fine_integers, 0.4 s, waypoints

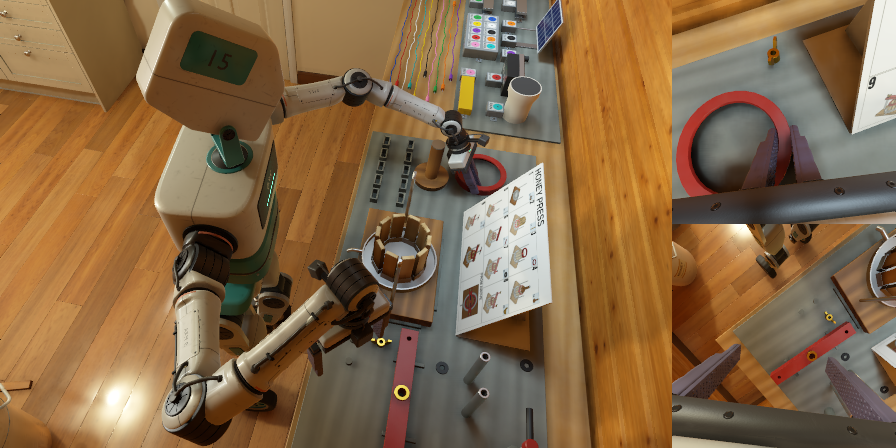R 360 -360 319, 0 0 -100, 79 61 0, 128. L 729 324 35, 47 -17 -87, -33 -94 0, 19. Base. Camera 365 -685 1178, -5 58 -81, 100 9 0
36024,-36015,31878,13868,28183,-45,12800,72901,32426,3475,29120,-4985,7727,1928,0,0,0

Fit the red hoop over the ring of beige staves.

36012,-36000,31894,13868,28181,-42,12800,69449,26202,17089,29142,-5002,7774,0,-1,2,1
